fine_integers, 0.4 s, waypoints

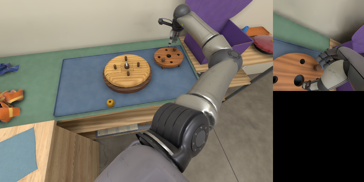R 376 -619 120, -6 24 -97, 33 -91 -25, 53, tips 12 7 105, 18 72 105, 3 72 105, -10 72 102. Base. Head -45 61. Camera 96 -50 608, 34 -34 -87, -71 -70 0
37603,-61920,12027,-28512,-4947,330,5292,1234,679,10469,1812,7215,10544,317,7247,10528,-1033,7231,10224,0,0,0,-7886,10612

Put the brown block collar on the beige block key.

36026,-68562,10027,-28144,-3288,659,5309,1267,702,10478,1809,7235,10543,322,7299,10511,-1029,7250,10224,0,0,0,-7870,10612
